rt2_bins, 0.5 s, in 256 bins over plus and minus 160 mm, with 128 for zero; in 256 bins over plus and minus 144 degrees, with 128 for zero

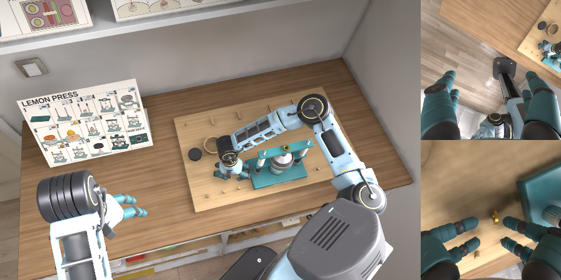R 430 -163 881, -17 -7 -98, -78 -60 18, 33, tips 18 -25 110, 19 24 110, -19 24 109, -19 -25 110. L 412 262 1386, 0 0 -100, 0 -100 0, 112, tips 19 66 131, 19 -66 131, -19 -66 131, -19 66 131. Base. Camera 173 210 2047, 33 -32 -89, -69 -72 0

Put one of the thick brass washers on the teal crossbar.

0 135 133 126 128 128 128 180 128 128 128 128 128 128 128 128 128 128 128 128 128 128 128 128 128 128 0 128 128 128 128 128 128 128 128 128 128 128 128 128 128 128
